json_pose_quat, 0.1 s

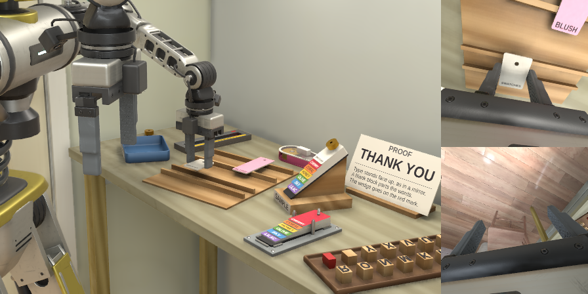R 351 -305 329, 0 0 -100, 0 100 0, 110. L 268 428 54, 0 0 -100, 90 -43 0, 45. Base. Camera 674 -1071 608, -22 92 -32, 97 23 1
{"right": {"position": [0.351, -0.305, 0.329], "rotation": [0.000, 0.000, 1.000, 0.000], "gripper": 0.110}, "left": {"position": [0.268, 0.428, 0.054], "rotation": [0.000, 0.845, 0.534, -0.001], "gripper": 0.045}, "base": [0.000, 0.000, 0.000]}

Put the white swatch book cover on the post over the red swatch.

{"left": {"position": [0.289, 0.414, 0.068], "rotation": [0.001, 0.849, 0.528, 0.000], "gripper": 0.044}}
